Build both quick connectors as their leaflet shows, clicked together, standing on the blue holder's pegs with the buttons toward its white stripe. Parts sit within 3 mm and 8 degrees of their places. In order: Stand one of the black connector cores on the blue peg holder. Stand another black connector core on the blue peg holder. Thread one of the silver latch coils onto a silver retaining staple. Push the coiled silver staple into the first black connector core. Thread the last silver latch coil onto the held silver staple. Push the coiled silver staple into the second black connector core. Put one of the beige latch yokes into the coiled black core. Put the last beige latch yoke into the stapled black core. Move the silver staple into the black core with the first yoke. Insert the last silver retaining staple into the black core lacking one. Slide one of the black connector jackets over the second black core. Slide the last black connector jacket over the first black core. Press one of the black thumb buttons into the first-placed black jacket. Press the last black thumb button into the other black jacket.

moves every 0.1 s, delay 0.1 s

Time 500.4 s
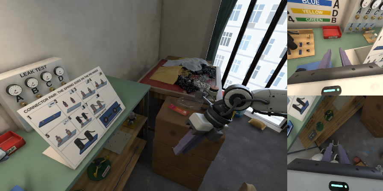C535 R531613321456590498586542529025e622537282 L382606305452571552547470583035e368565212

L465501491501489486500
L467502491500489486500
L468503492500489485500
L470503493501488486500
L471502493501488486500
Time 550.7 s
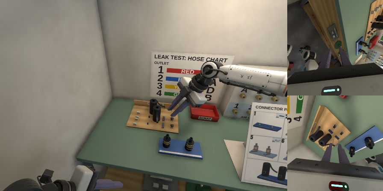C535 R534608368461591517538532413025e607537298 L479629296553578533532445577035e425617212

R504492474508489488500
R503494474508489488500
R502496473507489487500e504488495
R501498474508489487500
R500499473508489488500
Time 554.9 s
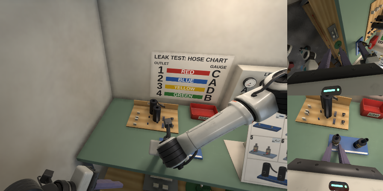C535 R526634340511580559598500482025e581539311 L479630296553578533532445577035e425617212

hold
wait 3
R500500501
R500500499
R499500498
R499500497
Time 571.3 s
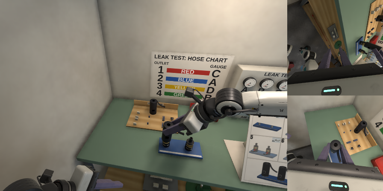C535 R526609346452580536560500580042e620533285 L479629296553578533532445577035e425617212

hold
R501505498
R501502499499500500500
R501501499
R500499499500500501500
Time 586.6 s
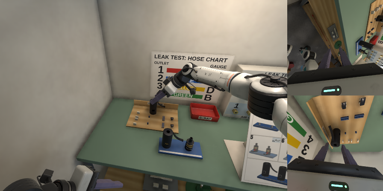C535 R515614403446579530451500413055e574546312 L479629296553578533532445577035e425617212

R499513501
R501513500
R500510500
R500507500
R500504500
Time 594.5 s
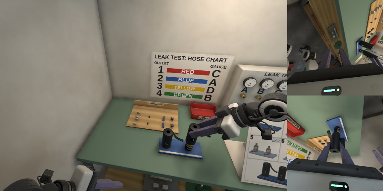C535 R551607341451578538438500421042e634541260 L479629296553578533532445577035e425617212

R500503500
hold
hold
hold
R500502500
R500503500
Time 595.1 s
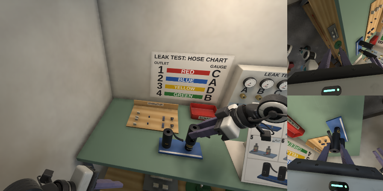C535 R551608341451578538438500421042e634541260 L479629296553578533532445577035e425617212

R500503500
R500503500
hold
hold
hold
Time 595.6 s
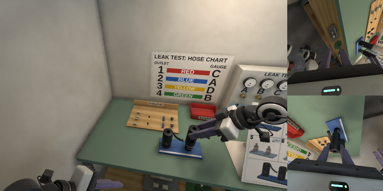C535 R551610341451578538438500421042e634541261 L479629296553578533532445577035e425617212

R501503500
R501506500
R500507500
R500506500
R500504500
R500504500
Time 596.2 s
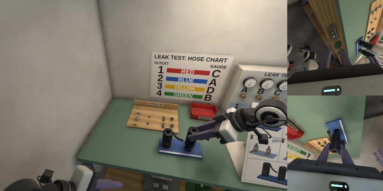C535 R551612341451578538439500421042e633541261 L479629296553578533532445577035e425617212

R500504500
R500503500
hold
hold
R500500500
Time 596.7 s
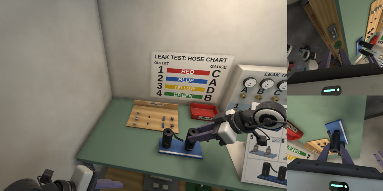C535 R551614341451578538438500421042e633541262 L479629296553578533532445577035e425617212

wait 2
R500501499
R500502499
R500503499
R500504500
R500504500
R500504500
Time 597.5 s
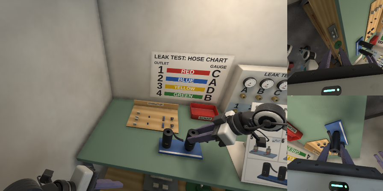C535 R551615341451578538438500421042e633541262 L479629296553578533532445577035e425617212

hold
R500501500
hold
hold
R500502500
R500504500
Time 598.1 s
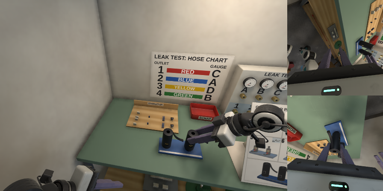C535 R551617341451578538438500421042e633541262 L479629296553578533532445577035e425617212

R500505501
R501504501
R501504500
R500503500
R500502500
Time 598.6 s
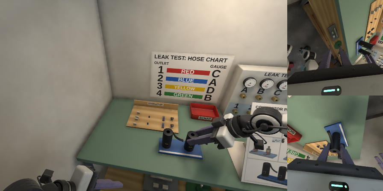C535 R550618341450578538439500421042e632541263 L478629295553578534532445577035e424616211

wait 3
R500500500500500500514
R500500500500500500512
hold
R500500500
hold
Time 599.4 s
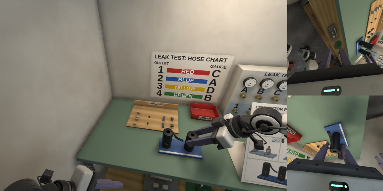C535 R551619341451578538439500421056e633541263 L479629296553578533532445577035e425617212

hold
hold
hold
R502490499
R503481498
R502477498
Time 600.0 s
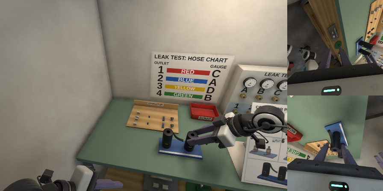C535 R551614340451578538439500421054e633541261 L478629295553578534532445577035e424616211

R501477500499500499466
R501481503499497499500
R500486508499493499500
R499490523499489499500
R498492537500486499500
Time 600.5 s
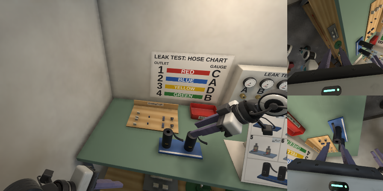C535 R552605345449579533447500416026e632539265 L479629296553578533532445577035e425617212

R496495544500486498500e477488545
R494497547500488498500e472492546
R490500547500490499500
R488504547500491499500
R486511545500492499500
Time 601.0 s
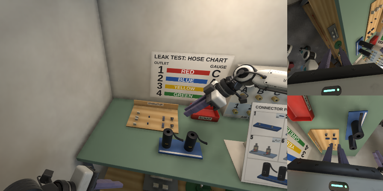C535 R548604371444581519467499405020e615536290 L479629296553578533532445577035e425617212

R484517542501493499500
R484527534501493498500
R486536524501493498500
R492537514501495499500
R498533506500498499500
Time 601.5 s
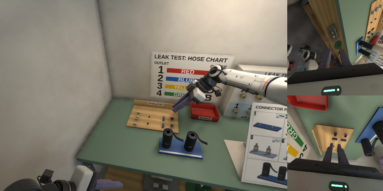C535 R538619386443581510482500402020e590547307 L478629295553578534532445577035e424616211

R501527502
R501521501501500499500
R501512500
hold
hold
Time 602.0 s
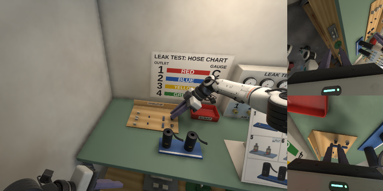C535 R540628386443582511482500402020e588552308 L479629296553578533532445577035e425617212

hold
hold
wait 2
R500505500
R500510500
R499509500
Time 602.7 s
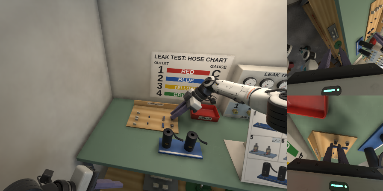C535 R540630386444582511482500402020e587553308 L479629296553578533532445577035e425617212

R500505501
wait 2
R500500500500500500495
hold
R500500500500500500495
hold
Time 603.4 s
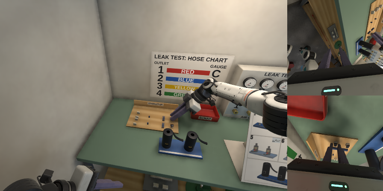C535 R540632387444582511482500402019e586555308 L479629296553578533532445577035e425617212

R500500500500500500495
hold
hold
hold
hold
R500500500500500500497
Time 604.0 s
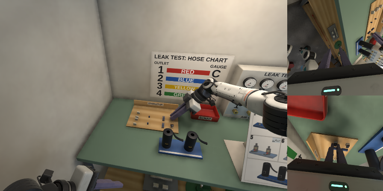C535 R540632387444582511482500402012e586555308 L479629296553578533532445577035e425617212

hold
R500500500500500500497
R500500500500500500497
R500500500500500500497
R500500500500500500497
R500500500500500500497
R500500500500500500497
R500499500500500500497
R500493500500500500497
R501487500500500500497
R502485498502498498497
R504483495503496495497
R510475487505494492504
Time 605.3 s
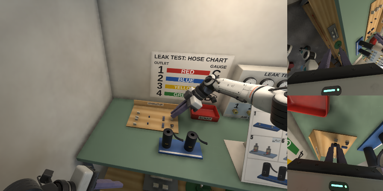C535 R539626386445583511484503401012e588551307 L478629295553578534532445577035e424616211

R515468478506492491500e536464484 Le501500500
R519465470506491491500
R519466466505491491500
R519468464505491491500
R518470461505492491500
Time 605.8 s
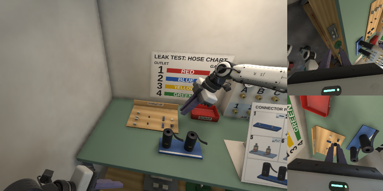C535 R550607370460590516501518402012e611533294 L479629296553578533532445577035e425617212

R517472459505492491500
R515474457505491490500
R512478455505491489500
R509482454506491489500
R504489456507490488500
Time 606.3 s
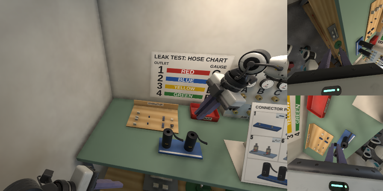C535 R557594346474594522521528406012e626531276 L479629296554578533532445577035e425617212

R498496460507489488500
R494502470507489487500e503498495
R493506479507489487500e498494503
R490510484507490487500e494491510
R488513486508490488500
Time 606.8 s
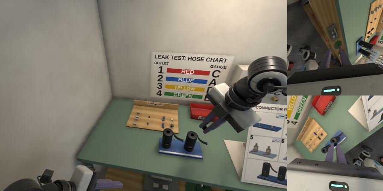C535 R554595331491594533546533418012e627530274 L479629296553578533532445577035e425617212

R486514489508489488500
R484516490508489488500
R481518492508490488500
R480519494508490488500
R480520497508489488500
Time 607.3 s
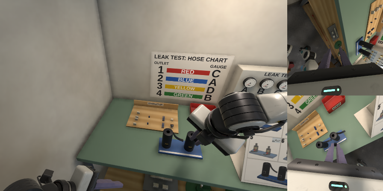C535 R545604326505588548569532435012e614524289 L479629296553578533532445577035e425617212

R479521499508489488500e452497538
R478522500508490488500e447501537
R478522501508490488500
R479521502508489488500
R480519504508489488500
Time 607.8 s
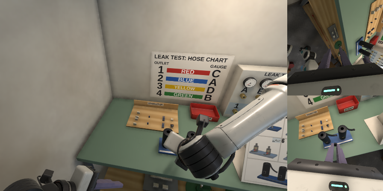C535 R533615326513578561585523453012e590525305 L478629295553578534532445577035e425616211

R482517504509489489500
R483516504509489489500
R486513504508490488500
R489509504507490488500
R493506505507491490500
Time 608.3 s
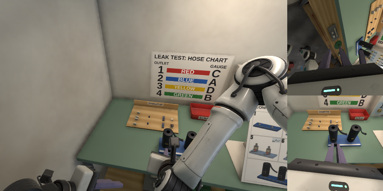C535 R525624328515564575596508474012e565535313 L479629296553578533532445577035e425617212

R497504506506493493500
R501505511503496496500
R503508515
R502505511
hold
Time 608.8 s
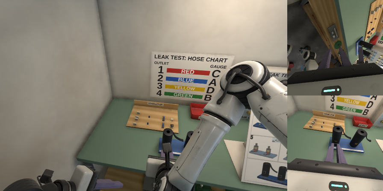C535 R525627334514557581598500483012e558537313 L479629296553578533532445577035e425617212

hold
hold
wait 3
R501502502500501500500
R502503504
R502502505
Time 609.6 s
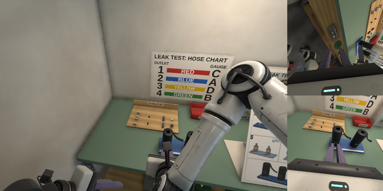C535 R525628335515557581598500482012e559537314 L479629296553578533532445577035e425617212

R501501504
R501500504
R501499504
hold
hold
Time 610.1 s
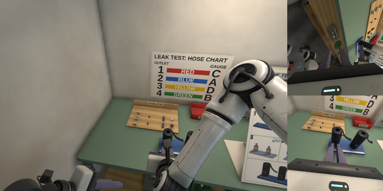C535 R526628337515557581598500482012e560537313 L479629296553578533532445577035e425617212

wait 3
R500501500
R500501501
R500501502
R500500503
R500500503
R500500503
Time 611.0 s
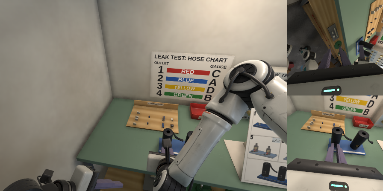C535 R526628338515557581598500482012e560537313 L479629296553578533532445577035e425617212

R501500503
R501500504
hold
hold
hold
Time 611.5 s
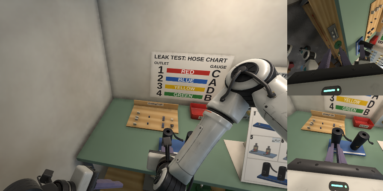C535 R526628339515558580598500482012e560536314 L479629296553578533532445577035e425617212

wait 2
R501501501
R500501499
R500501497
R500501496
R500501496
hold
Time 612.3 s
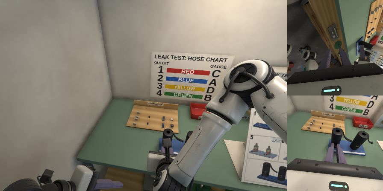C535 R524627337514557581598500482012e559536313 L478629295553578534532445577035e425616211

hold
hold
R498499495
R498499490
R498500488
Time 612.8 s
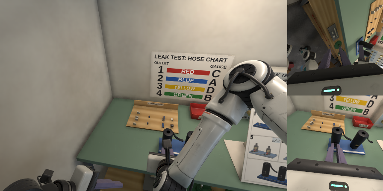C535 R525628336515557581598500482012e559537313 L479629296553578533532445577035e425617212

R497500489
R498500493
hold
hold
hold
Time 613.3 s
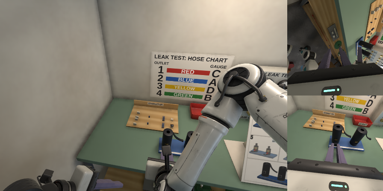C535 R523627331514557581598500482012e556538313 L478629295553578534532445577035e425616211

R501500505
R502500509
R502500510
R501500508
R501500506
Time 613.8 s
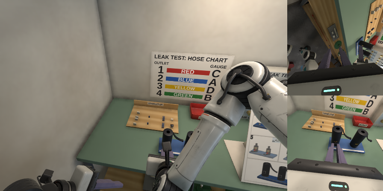C535 R525628336515557581598500482012e559537313 L479629296553578533532445577035e425617212

R501500505
hold
R500500501
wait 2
R500500501
R500500502
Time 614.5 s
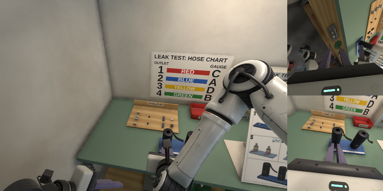C535 R525628337515557581598500482012e559537313 L479629296553578533532445577035e425617212

R500500503
R501500503
R501500503
R501500503
R501500503
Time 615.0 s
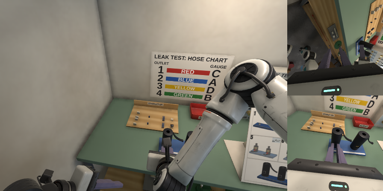C535 R525628338515557581598500482012e560536313 L479629296553578533532445577035e425617212

R501500504
hold
hold
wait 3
R501501501
R500501499
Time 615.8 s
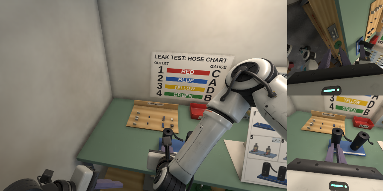C535 R526628339515558580598500482012e561536314 L479629296553578533532445577035e425617212

R500501497
R499501496
hold
hold
hold
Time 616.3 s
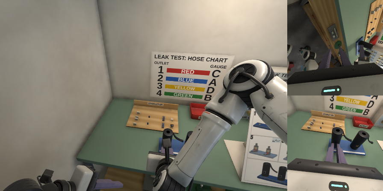C535 R525628337515557581598500482012e560537313 L479629295553578533532445577035e425617212

hold
hold
R499500494
R498499489
R498499487
R498500489
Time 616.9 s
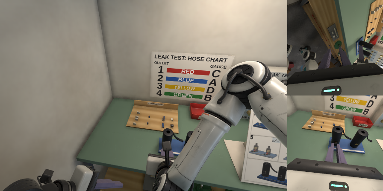C535 R525628334515557581598500482012e559537313 L479629296553578533532445577035e425617212

R500501498500501499500
R501501507
R502500510500500500500
R502499509
R501500506
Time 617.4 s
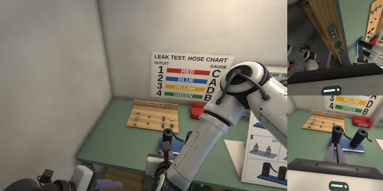C535 R524627335515557581598500482012e558537313 L478629295553578534532445577035e425616211

R501500505
R501500504
R501500504
R500500503
R500500503
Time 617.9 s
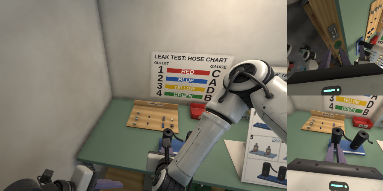C535 R525628338516557581598500481012e560537313 L479629296553578533532445577035e425617212

R501499503
R501499504
R501500504
R501500505
hold
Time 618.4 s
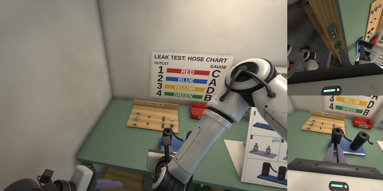C535 R525628339515558580598500481012e560536314 L479629296553578533532445577035e425617212

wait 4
R501501503
R501501501
R500501500
R500501498
R500501497
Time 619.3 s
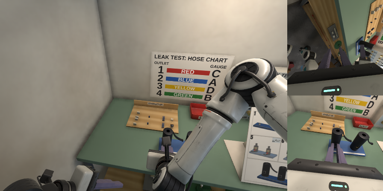C534 R524627338515557581598500482012e559536313 L478629295553578534532445577035e425616211

hold
hold
R500500499
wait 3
R499501498
hold
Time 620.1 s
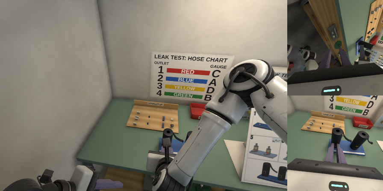C535 R525628338515557581598500481012e560537313 L479629296553578533532445577035e425617212

R500500498
hold
hold
hold
hold
R499500495
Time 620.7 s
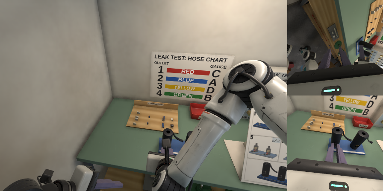C535 R525628337515557581598500481012e559537313 L479629296553578533532445577035e425617212

R498500490
R497500487
R498500489
R500500498
R501500507
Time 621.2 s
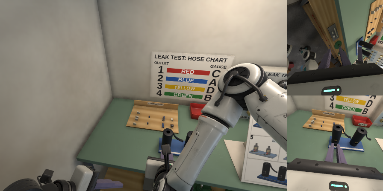C535 R523627332515557581598500482012e556538313 L478629295553578534532445577035e425616211

R502500510
R502500508
R501500506
R501500505
R501500504
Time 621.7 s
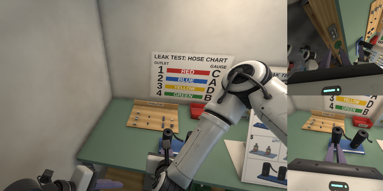C535 R525628337516557581598500481012e559537313 L479629296553578533532445577035e425617212

R500500504
R500500503
R501500503
R501499503
R501499504
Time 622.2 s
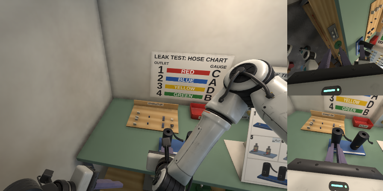C535 R524627338515557581598500482012e559536313 L478629295553578534532445577035e425616211

R501500504
R501500505
hold
hold
hold
R501501502
